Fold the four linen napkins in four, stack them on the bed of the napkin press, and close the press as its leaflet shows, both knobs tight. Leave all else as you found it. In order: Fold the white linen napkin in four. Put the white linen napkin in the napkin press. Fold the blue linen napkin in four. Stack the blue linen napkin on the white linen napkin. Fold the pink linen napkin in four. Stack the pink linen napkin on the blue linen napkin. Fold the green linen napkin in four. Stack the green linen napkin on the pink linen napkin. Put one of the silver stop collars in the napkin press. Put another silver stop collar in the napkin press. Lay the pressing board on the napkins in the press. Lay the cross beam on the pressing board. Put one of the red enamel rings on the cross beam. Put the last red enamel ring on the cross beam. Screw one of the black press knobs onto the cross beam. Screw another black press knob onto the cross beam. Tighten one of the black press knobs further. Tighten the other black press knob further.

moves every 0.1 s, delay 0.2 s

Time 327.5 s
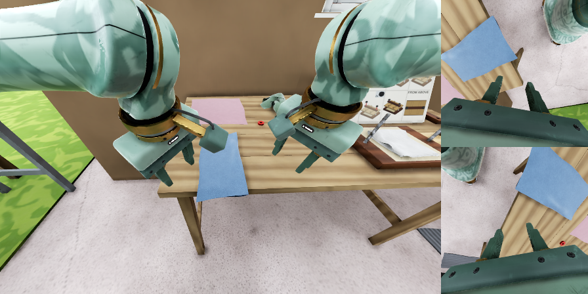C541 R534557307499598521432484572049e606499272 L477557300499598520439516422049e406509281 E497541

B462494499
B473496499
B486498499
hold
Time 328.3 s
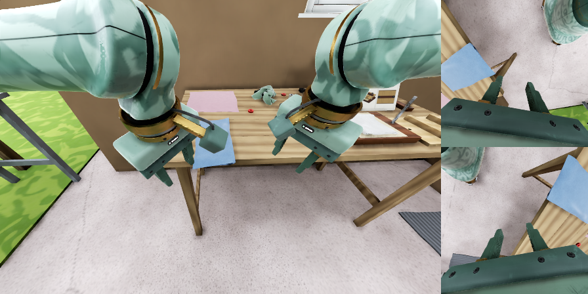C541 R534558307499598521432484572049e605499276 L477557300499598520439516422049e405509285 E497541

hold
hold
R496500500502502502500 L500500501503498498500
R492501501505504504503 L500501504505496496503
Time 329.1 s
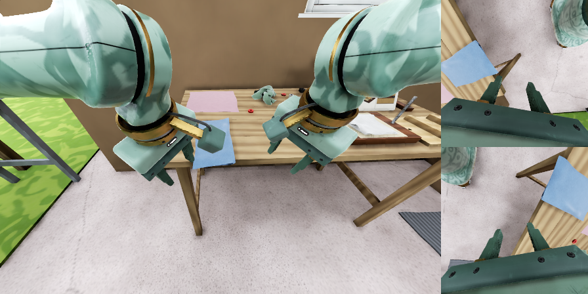C541 R531559309493595530439473575052e605499277 L477559302504595530447527420052e402512284 E497541

R485509506511508509500 L499509510511491493500
R486509506510508508500 L499509510512491492500
R487510506510509508503 L499511510512492492503
R487511507511508509500 L499512509511492493500
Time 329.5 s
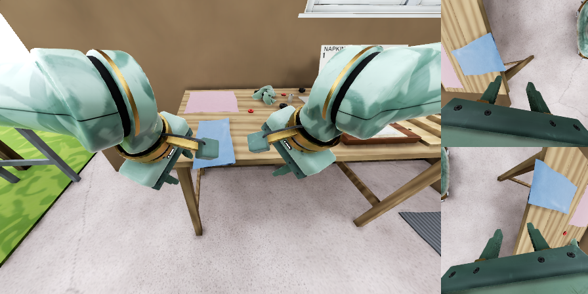C541 R525562311486589544452455575052e603500279 L477562306509589545460544420052e399515284 E497541

R488513508511508509500 L499512510511491493500
R489513508511508509500 L500512510512491492500
R488513508511508509500 L499513510512492492500
R488513508511509509500 L499514510512492493500
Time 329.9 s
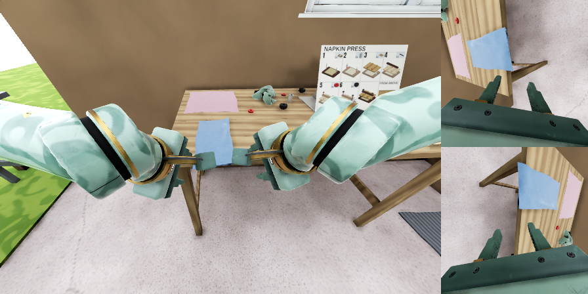C541 R519567315482578560469438572055e598502284 L476567311511578561477562425055e398521285 E497541

R489514508511509508503 L500514510511491493500
R490514509511508508500 L500514510512492493503
R490516510512506507500 L501517511513494495500
R489519509514503505500 L503519511514496497500
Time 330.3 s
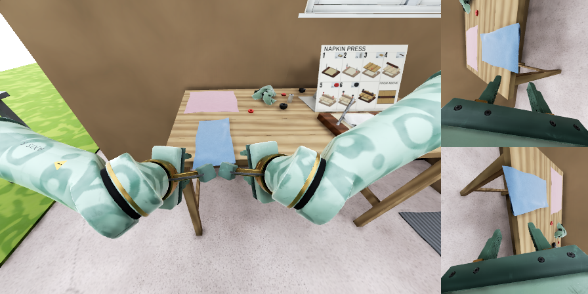C541 R513575319481562576489422562058e585509294 L476574317510563577497578437058e400531288 E497541

R490522509515501502500 L506521511515498499500
R490524510516501501500 L508524510516500500500
R491521511516500501500 L508521512516501501500
R494516514515499501500e492540506 L505515514515500501500
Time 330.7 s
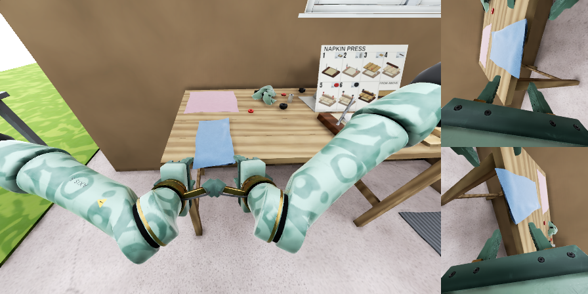C541 R508584323481543588497410544058e572523302 L478584322508544590503590456058e406545291 E497541

R496509520509500500500e501525502 L502508519510500500500
R498503524e507509499 L499503523
R498500522500500500500e507499499 L497501523
R499500518e506499499 L498500518
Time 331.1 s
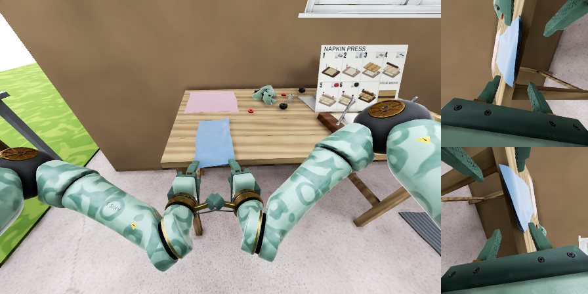C541 R505590331481527594498404527058e571534304 L479590329508527596502596473058e409548292 E497541

R499499510e505500499 L499499509
hold
L500499499
hold
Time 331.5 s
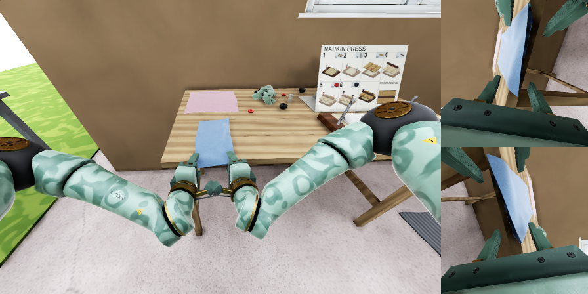C541 R504590338481527594498404528058e572534304 L479590336508527596502596473058e409545292 E497541

hold
hold
L499499499
L499500500
hold
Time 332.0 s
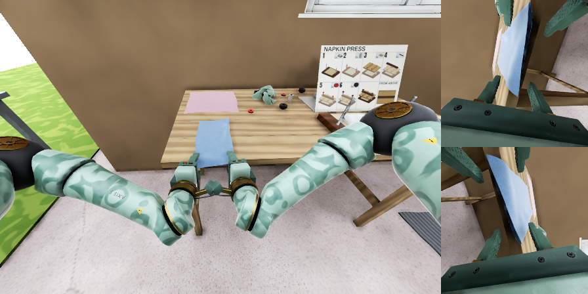C541 R504590338481527594498404528058e572534304 L479590336508527596502596473058e409545292 E497541

hold
L500499499
hold
R500498500 L500497499
R500495500 L500494499
R501491499500500500497 L500491499500500500497
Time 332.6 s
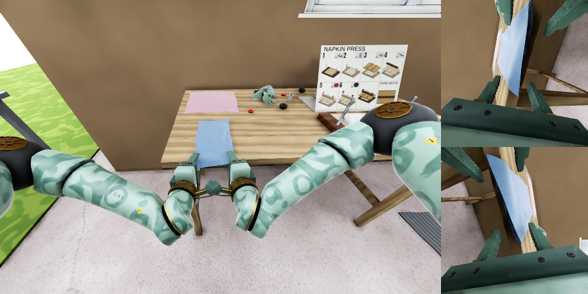C541 R504590338481528594498404528058e572534304 L478590336508527596502596473058e408545292 E497541

R500488499 L500489499
R500489499501499500495 L501489499500500501495
R500494499 L501493499
R500497500500500500491 L501497498500500500491
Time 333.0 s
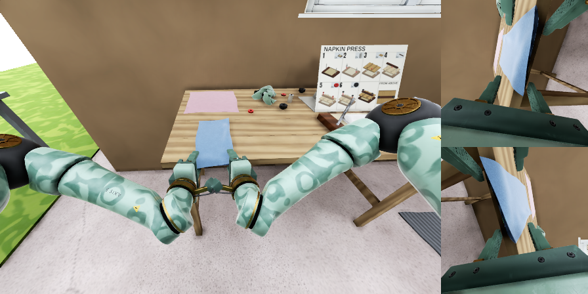C541 R504586338481527594498404528050e574531303 L479586336508527596502596472050e408543292 E497541

R500499500 L500499498
R500500499500500500490 L499500498500500500490
R501501498 L500501498
R500501498500500500490 L500502497500500500490
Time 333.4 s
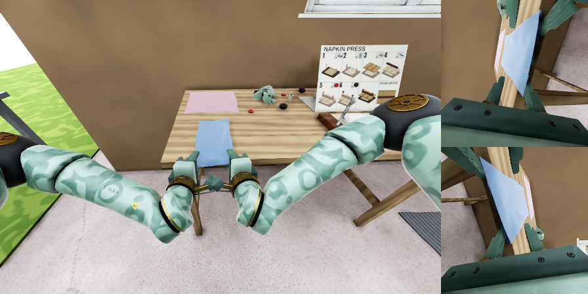C541 R504585338480527594498404527031e574531303 L479585335508528596501596472031e408543292 E497541

R500501498 L500501497
R500502498500500500489 L500501497500500500489e502499501
R500503497 L500503497
R500503498500500500490 L501503498500500500490
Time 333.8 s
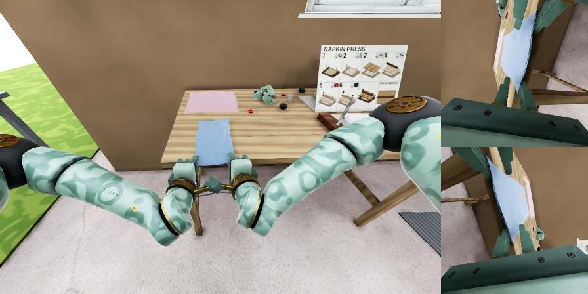C541 R505586337480527594498404527010e574532303 L479586334508528596501596472010e408543292 E497541

R500502499 L500502498
R500502499 L500502498
Re497500500 L500502499500500500500
R500501499500500500500
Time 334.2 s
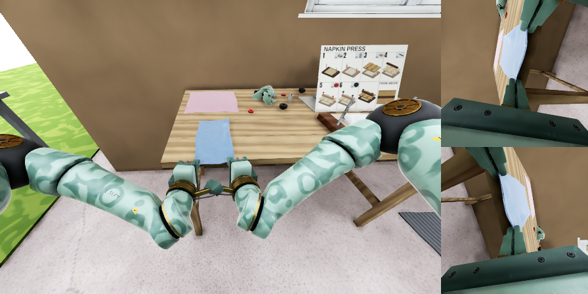C541 R505587337480527594498404527002e574533304 L479587334508527596502596472002e408544292 E497541

R500500499 L500501499
hold
hold
R500493501496500500500 L500494502496500500500
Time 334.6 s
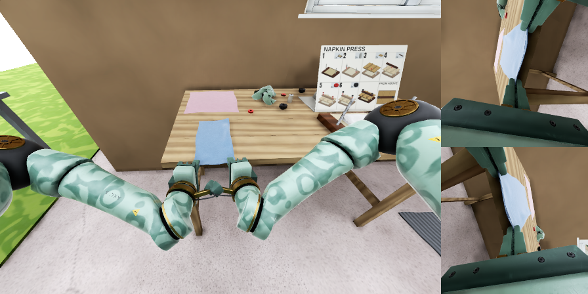C541 R505588336480527594498404527002e573533304 L479587334508527596502596473002e408544292 E497541

R500485502492501500500 L500486505492500500500
R500476502489501500500e508464493 L499476506489500500500
R500469502487500500500 L499469505487500499500
R499465501486500499500 L500466502486500499500e491460492
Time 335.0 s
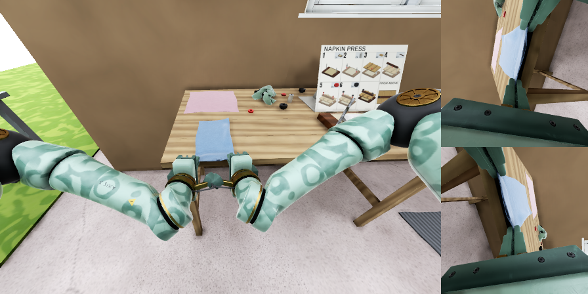C541 R505582337481536591498407537002e576524302 L479582335508537593502593463002e406536291 E497541

R500465500487500499500 L500466500487500499500e493462491
R500465499488500500500 L500466499488500499500e495467490
R500465499487500500500 L500466499487500500500e496469489
R500465498487500499500 L501465499487500500500
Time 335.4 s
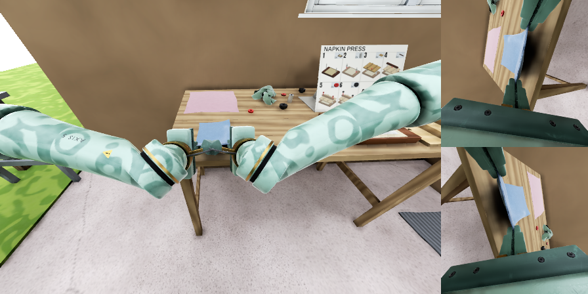C541 R505566337481554582497416554002e582507295 L479566336509554584503584445002e403520287 E497541

R500466498487501499500 L501465498487500499500
R500467499488501500500 L500467498487500499500
R500467498488500500500 L500468498488501499500
R500466495489500500500 L501467496490501499500
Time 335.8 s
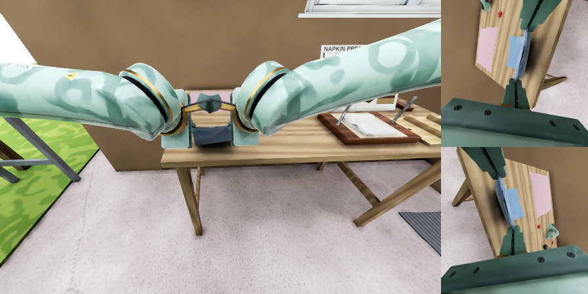C541 R505551337483569570497428570002e584497288 L479551336510570571504571430002e402508283 E497541

R500467493491500500500 L500467494491500499500
R501468490492500499500 L500467491492500500500
R501468488492500499500 L501468488492500500500
R501467485492500500500 L502468485492499500500
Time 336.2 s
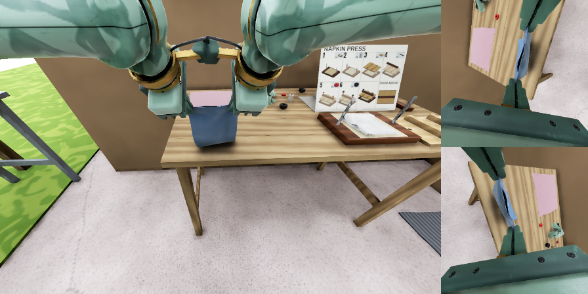C541 R505537334483579559496440580002e585491283 L479537333511579560504560420002e403500279 E497541

R501469483492500500500e499494495 L502469483492500500500
R502471481492500500500e498500501 L502470481492500500500
R502474481492500499500e497497499 L501473480492500500500
R502475480493500499500e496495497 L501475479493500500500
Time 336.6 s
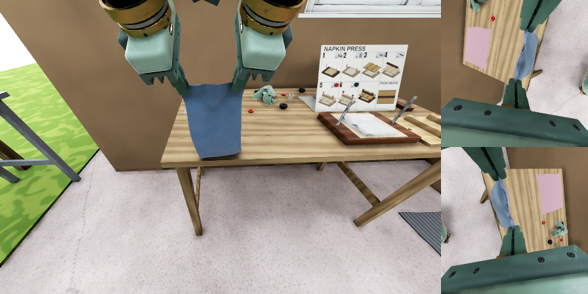C541 R505523327483586549496450586002e584488281 L480523326511586550504550413002e406492274 E497541

R501476477494500500500e496497499 L502477478494500500500e505488491
R502479475494501500500e497496497 L502479475494500500500e504494496
R502482474494500499500e498494495 L502482474495500500500e504496498
R501486477496500499500e498496497 L502486478496499500500e503495496
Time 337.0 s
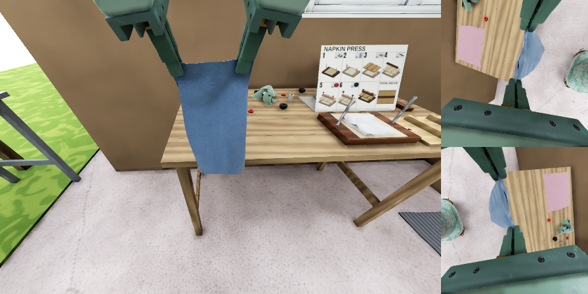C541 R506512317484590540496459591002e583486280 L480512316512590541504541409002e409486271 E497541

R501491482497500500500 L501490483497499500500
R501496491 L501495491498500500500
L500499497
hold
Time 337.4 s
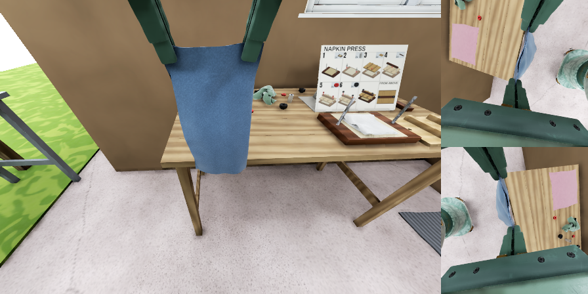C541 R507508310484592536495463593002e582484278 L481508308512592537505537407002e410484269 E497541

hold
R500499499
hold
hold
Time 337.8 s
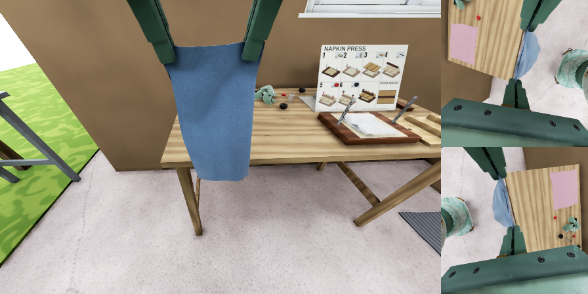C541 R507508310484592536495463593002e582484278 L481508308512592537505537407002e409484269 E497541

B501496500
B503489500
B505482500
B506476500
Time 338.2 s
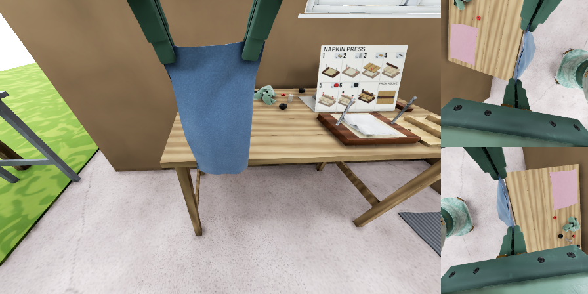C541 R507508310484592536495463593002e583484278 L481508308512592537505537407002e410484269 E497541

B508470501
B510464501
B511459501
B512454501
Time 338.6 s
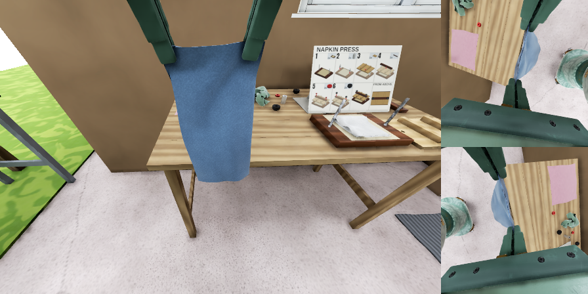C541 R507508310484592536495463593002e581484277 L481508308512592537505537407002e408484268 E497541

B514448501
B515445501
B516441501
B517437501
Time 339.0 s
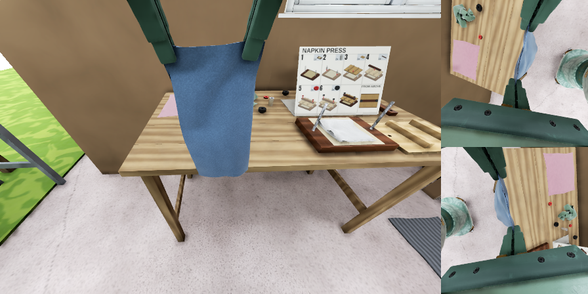C541 R507508310484592536495463593002e582484278 L481508308512592537505537407002e409484269 E497541

B517436501
B518434501
B518432501
B518432501
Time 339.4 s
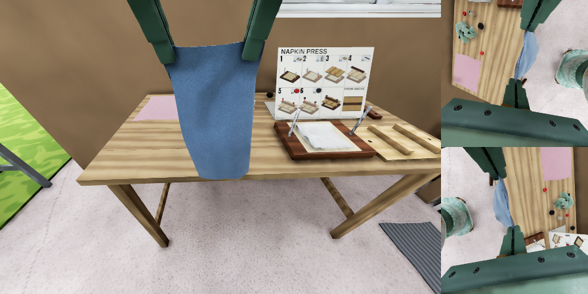C541 R507508310484592536495463593002e583484278 L481508308512592537505537407002e410484269 E497541

B518432501
B518433501
B518434502
B517437501
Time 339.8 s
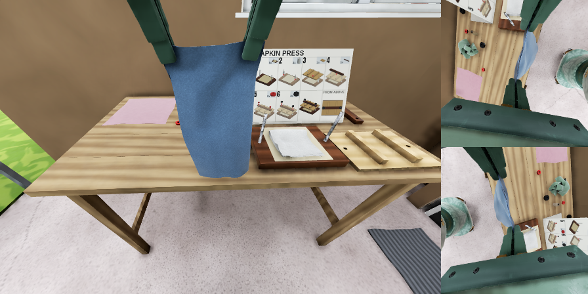C541 R507508310484592536495463593002e583484278 L481508308512592537505537407002e410484269 E497541

B516439501
B515442501
B514447501
B513451501
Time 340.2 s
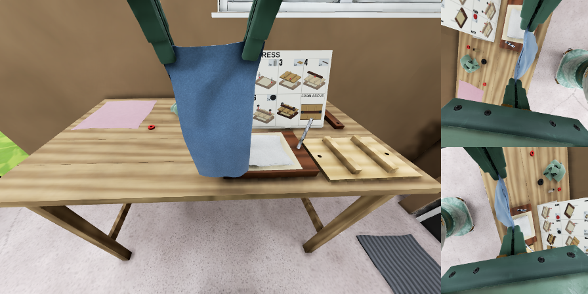C541 R507508310484592536495463593002e579484277 L481508308512592537505537407002e406484268 E497541

B512456501
B511460501
B509466500
B508472500
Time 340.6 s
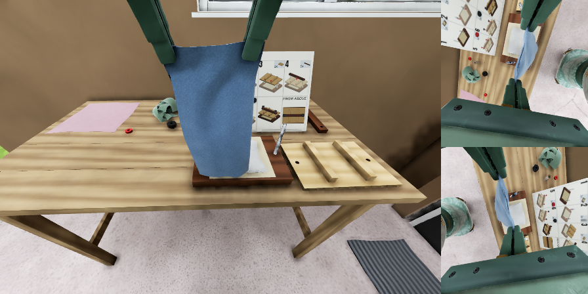C541 R507508310484592536495463593002e580484277 L481508308512592537505537407002e407484268 E497541

B506479501
B504485501
B502491500
hold
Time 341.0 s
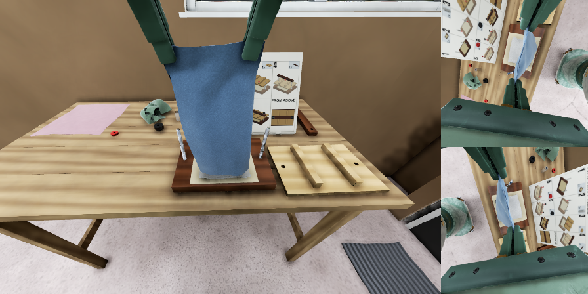C541 R507508310484592536495463593002e582484278 L481508308512592537505537407002e409484268 E497541

hold
hold
hold
hold
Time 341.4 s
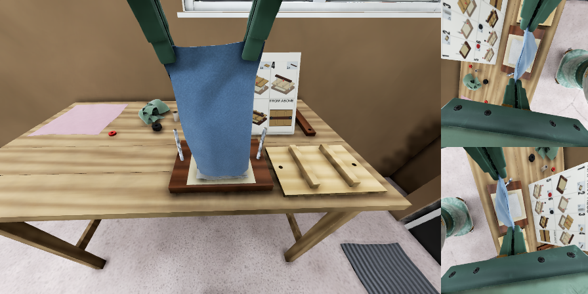C541 R507508310484592536495463593002e583484278 L481508308512592537505537407002e410484269 E497541

hold
hold
hold
hold
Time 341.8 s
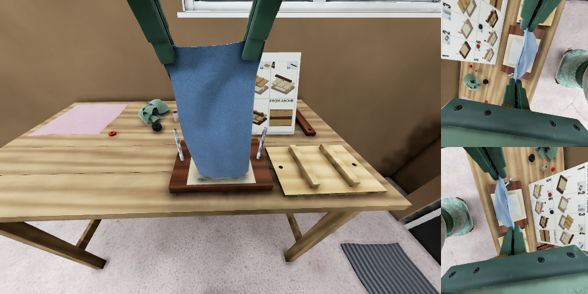C541 R507508310484592536495463593002e583484278 L481508308512592537505537407002e410484269 E497541

hold
hold
hold
hold
